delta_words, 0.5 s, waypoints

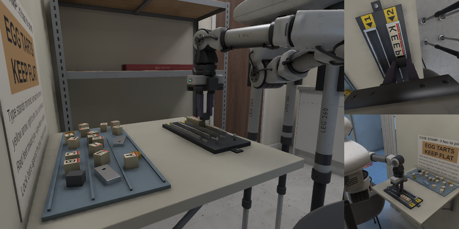R 105 126 655, 0 100 0, 89 0 46, 25. Base. Camera 194, 0 20 98, 100 2 0

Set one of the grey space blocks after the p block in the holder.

R left 1 down 22 away 1 close 8 B500500500
